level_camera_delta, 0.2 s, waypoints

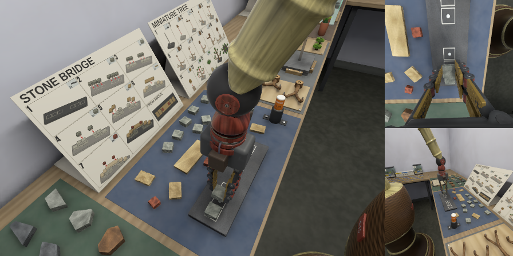R 51 481 292, -1 100 1, 86 2 -50, 29. Base. Camera 545, -3 70 72, 100 4 0

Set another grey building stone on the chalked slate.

R502508498500500500494 B500499500
